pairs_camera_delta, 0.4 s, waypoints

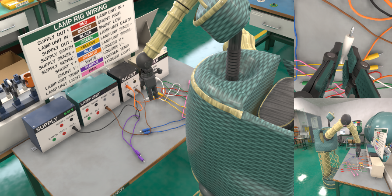R 32 -15 1910, 19 74 64, -29 -58 76, 13. Base. Camera 2064, -8 -78 -62

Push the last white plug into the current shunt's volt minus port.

position x=-13 y=-34 z=+20 rotation rx=+2.7 ry=+27.0 rz=+21.5 grip=-12 | base forward=+0 left=+0 turn_left=+0.0
